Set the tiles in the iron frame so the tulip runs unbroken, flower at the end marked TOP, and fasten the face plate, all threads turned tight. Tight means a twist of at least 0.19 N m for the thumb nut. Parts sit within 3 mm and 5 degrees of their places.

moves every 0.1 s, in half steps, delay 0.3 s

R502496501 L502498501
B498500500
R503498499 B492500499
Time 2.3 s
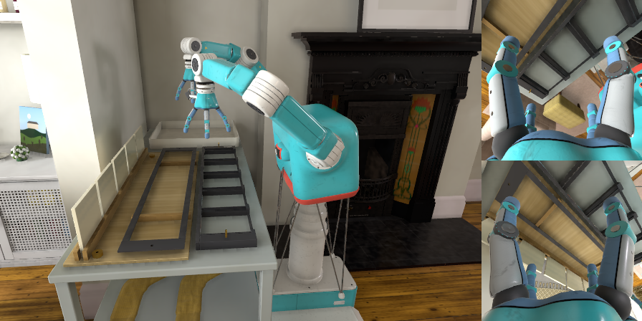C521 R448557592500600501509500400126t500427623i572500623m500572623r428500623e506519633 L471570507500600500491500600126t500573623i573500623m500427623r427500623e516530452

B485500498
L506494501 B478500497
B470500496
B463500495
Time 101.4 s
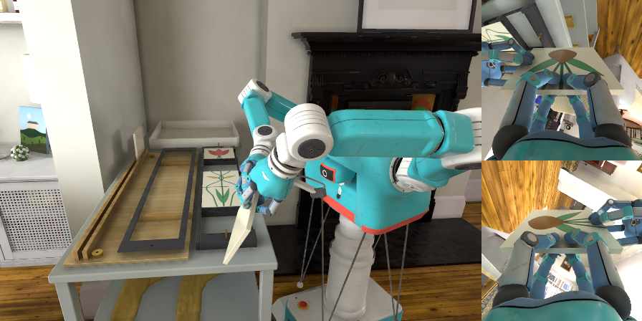C521 R504584412476536410458412477011t500487622i514500622m500511622r489500622e514543525 L506576390464583543546556431010t500511622i512500621m500487623r488500622e599539372

L502502501499502502500t500491495i485498491m499519488r518498490
Lt500501500i501500500m500499500r499500500
Lt500502500i502500500m500498500r498500500
L503500499500500500500t500502499i503500500m500497499r497500499
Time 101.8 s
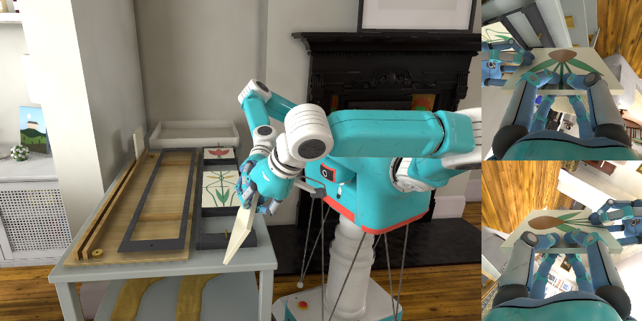C521 R504584412476535410458412477011t500487622i514500622m500511622r489500622e514544525 L506576390464583543546556431010t500511622i512500621m500487623r488500622e599539372

L507492494t500503499i504500500m500497499r497500499
L512480488t500511500i512500501m500489500r490500500
L518464479t500514500i516500501m500487500r489500500
R501496498500500500500 L523456473t500513501i510500502m500491501r491500501
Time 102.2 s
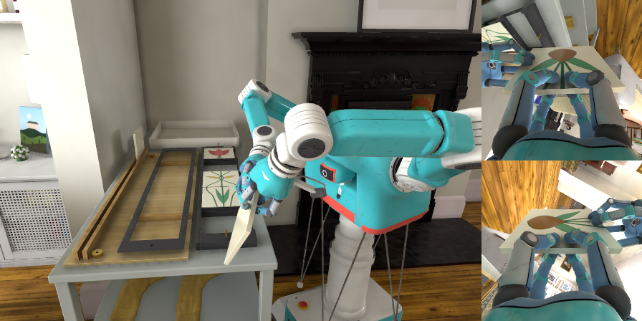C521 R504584412476536410458412476010t500487622i514500622m500511622r489500622e514544525 L507576390464583543546556431018t500515622i515500621m500484623r484500622e599539372

R498488504498508490500t500527479i462501463r539501462 L527460473494504499500t500505501i504500501
R496476514498520475500 L532470477486510498500t500499501
R495464526498534460500 L535486485473520497500
R495456537496546448500i462501463m500462463r539501462e504454545 L540508489461530494500r499500500
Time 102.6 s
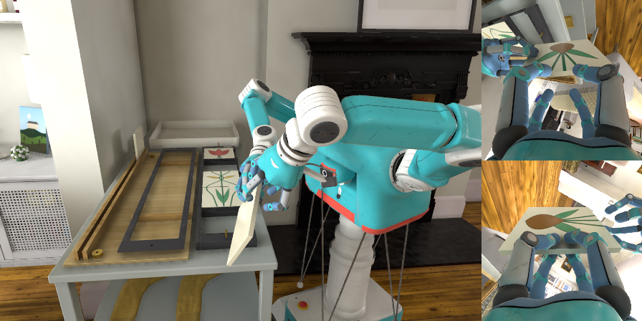C521 R504584412476536410457413476010t500488621i514500622m500511622r489500622e515543525 L510568385464583543546556431043t500530623i528500623m500473623r474500623e601538372

R492456542493554440500i462501463r539501462e503458549 L543526497452538490500
R491462546492560440500i462502463r539501462e498468549 L544534500448542488500
R492474549489564441500i462502463r539502462e495476546 L545538502448546484500
R492482549485566443500i462502463r539502462e497476542 L545540502450546480500
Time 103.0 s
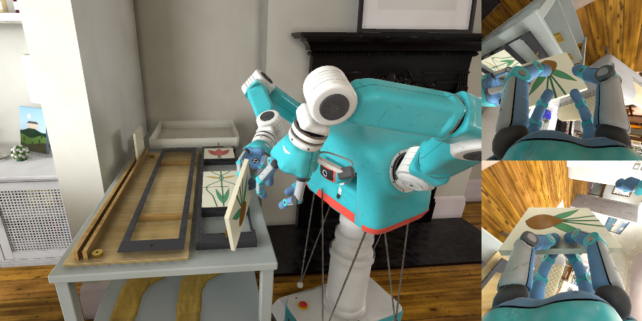C521 R502576419465545418426432495010t500488621i514500622m500511622r489500622e517536528 L518567382474592528533536413042t500528623i528500623m500472623r473500623e604535373

R494492550481568448500i462502463r539502462 L545540502454546475500
R494502550480570452500i462502463r539502462 L545542502456546470500
R495512552475574456500i462502463r539502462 L543542501460546467500e474474530
R496520553474576460500i462502463r539502462 L539538502464542467500
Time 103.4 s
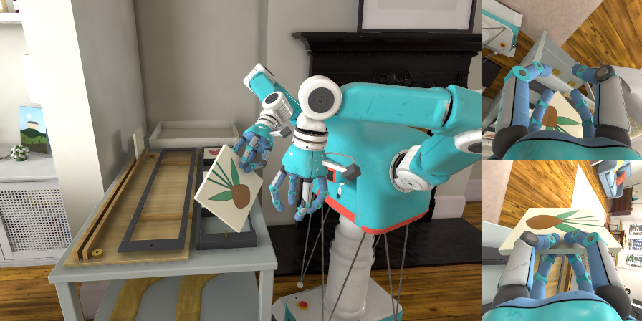C521 R500572430451557434413472540010t500488621i514500622m500511622r489500622e519531533 L528575382491600496502496400042t500528623i528500623m500472623r472500623e606532374

R498532554472576464500i462502463r539502462 L534528502471532472500
R498542554471578467500i462502463r539502462e494492524 L526522500479524478500
R497554556468580473500i462502463r539502462 L516514498489514486500
R499560556468580479500i462502463r539502462
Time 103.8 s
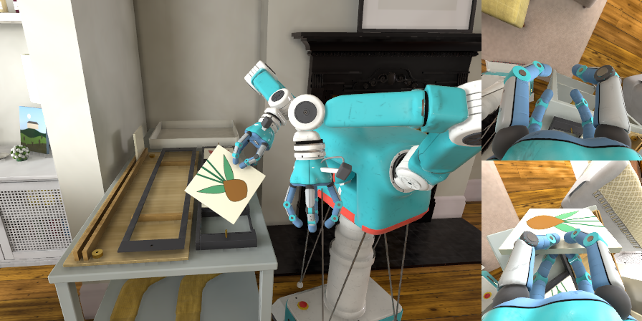C521 R498576443440565453444508583010t500488621i514500622m500511622r489500622e520529534 L537583382509594468467472410042t500528623i528500623m500472623r472500623e604529377

R500568555468578484500i462502463r539502462
R500572550469574486500i462502463r539502462
R501564542473562492500i462502463r539502462
R503548532479546497500i462503463r539502462 L503502499
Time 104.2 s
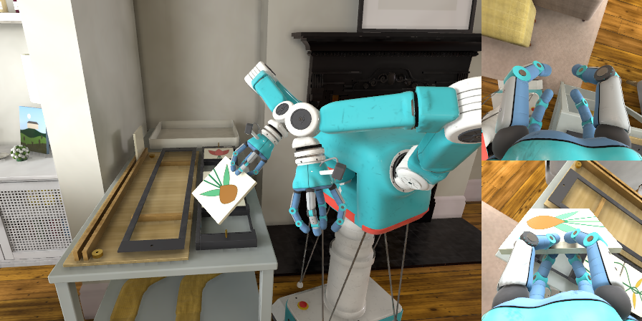C521 R497588456432569476503535594010t500487621i514500622m500511622r489500622e520529533 L539585382514591460456469416042t500528623i528500623m500472623r472500623e602528378

R504526517487528499500i462503463r539502462
Ri462503462r539503461
Ri462503462r539503461
Ri462503462r539503461
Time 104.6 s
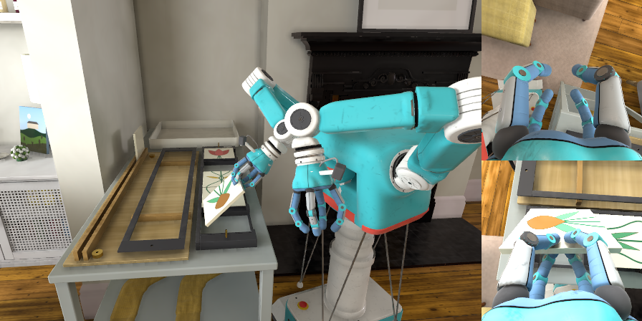C521 R497601466430571492541549577010t500487621i514500622m500511622r489500622e518534530 L539585382514591460457469415042t500528623i528500623m500472623r472500623e602528378

Ri462503462r539503461
R495506496503500499500t500527480i462503462r539503461e491496520
R486516496506502496500i462503462r539503461e488502519
R486520496505502498500i462503462r539503461
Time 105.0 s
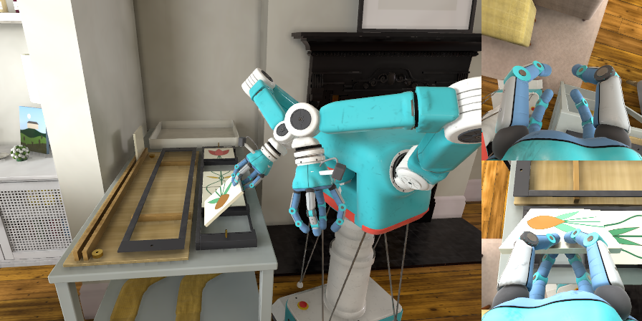C521 R497601466430571493543550575010t500487621i514500622m500511622r489500622e518535530 L539585382514591460457469415042t500528623i528500623m500472623r472500623e602528378

R493516497i462503462r539503461
R497512497i462503462r539503461
R497514497500500500500t500523483i465502469m500465469r535502468
R497514497t500511494i483502490m500483490r517502489
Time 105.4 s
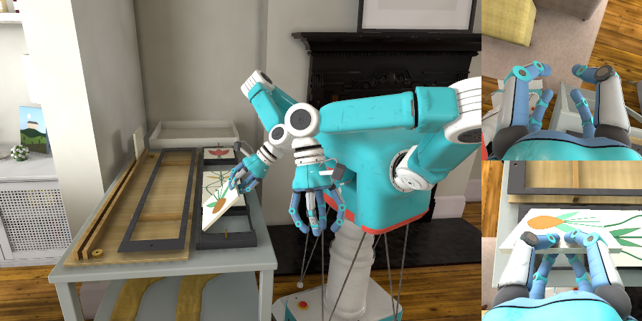C521 R494605466432573496545546576010t500487622i514500622m500511622r489500622e517536529 L539585382514591460457469415042t500528623i528500623m500472623r472500623e602528378

R499510497t500499500i501500500m500501500r499500500
R503508499t500498500i502500500m500502500r498500500
R507508499t500498500i503500500m500503500r497500500
R512514499498500504500t500497500i504500500m500503500r497500500
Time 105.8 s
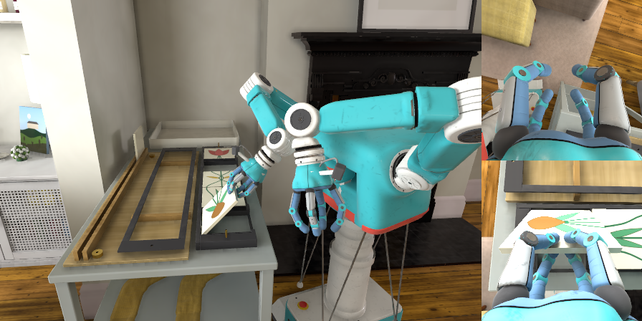C521 R493608465432574496546546576012t500486622i514500622m500512622r489500623e516538528 L539585382514591460457469415042t500528623i528500623m500472623r472500623e602528378

R515520500494498508500t500489500i511500500m500513500r486500500
R520528500t500479500i517500500m500522499r477500499
R520536500t500485501m500523499r476500499
R518542499t500493501m500519499r481500498
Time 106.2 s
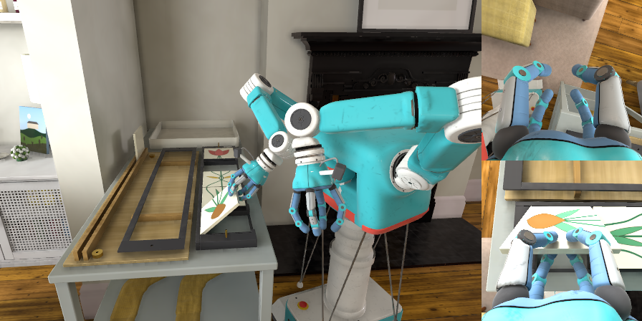C521 R495610466431572495544548576020t500483622i518500623m500516623r485500623e516539527 L539585382514591460457469415042t500528623i528500623m500472623r472500623e602528378

R515548500i504500501m500512499r488500499
R511552500m500506499r494500499
R507550499m500501500r499500500
R503540497m500498500r503500500e489514504
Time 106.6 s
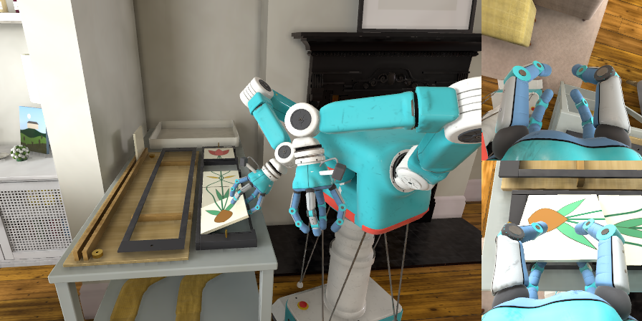C521 R498618466429571493543550575061t500466623i533500623m500540622r459500622e516542524 L539585382514591460457469415042t500528623i528500623m500472623r472500623e602528378

R499528497m500495501r505500501
R497518497m500494501r507500501
R496518498m500493501r508500501
R496516498m500492501r508500501
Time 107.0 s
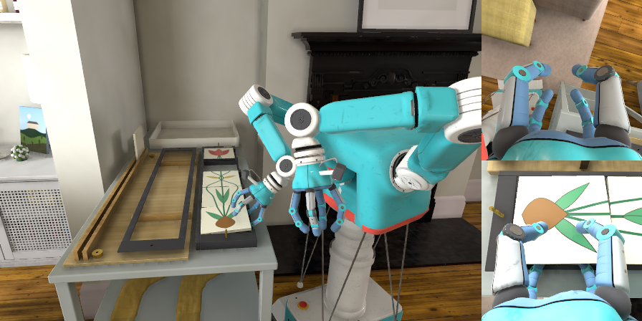C521 R499628466430571493543550576063t500466623i534500624m500543622r457500622e515548521 L539585382514591460457469415042t500528623i528500623m500472623r472500623e602528378

R499510497m500492500r508500500
R507504499m500494500r506500500
R513500499m500495500r503500500
R522494499m500499500r501500500
